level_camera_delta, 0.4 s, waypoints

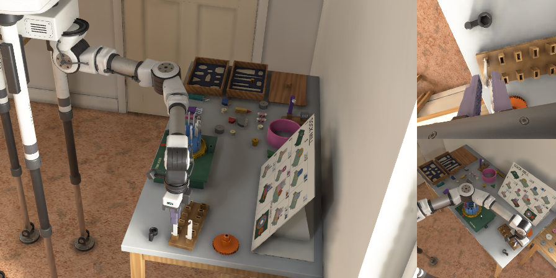R -38 1165 1176, 0 100 0, 26 0 96, 16. Base. Camera 1272, 3 59 80, 100 -5 0

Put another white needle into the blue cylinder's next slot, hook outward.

R499506499500500500484 B500500500
